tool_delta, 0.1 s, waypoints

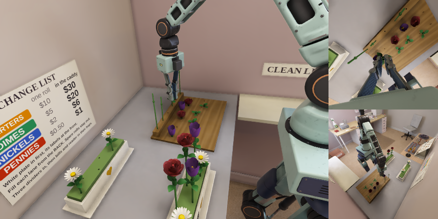R 3 422 762, 0 100 0, 77 0 63, 10. Base. Camera 615, -4 54 84, 100 8 0

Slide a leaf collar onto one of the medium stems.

R533475460500500518490 B501500500
